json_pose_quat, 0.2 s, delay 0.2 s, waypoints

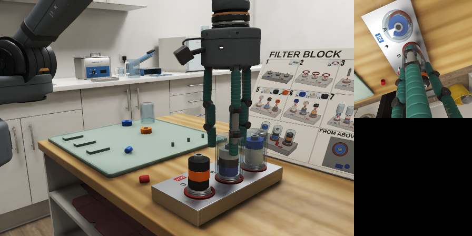R 452 -356 103, 0 -1 -100, 38 -93 1, 50. Base. Camera 40 -687 267, 64 74 -22, 75 -66 -2
{"arm": {"position": [0.452, -0.356, 0.103], "rotation": [0.004, 0.981, 0.193, -0.001], "gripper": 0.050}, "base": [0.000, 0.000, 0.000]}

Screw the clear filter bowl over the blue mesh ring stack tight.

{"arm": {"position": [0.451, -0.356, 0.103], "rotation": [0.004, 0.971, -0.240, 0.004], "gripper": 0.044}, "base": [0.000, 0.001, 0.000]}
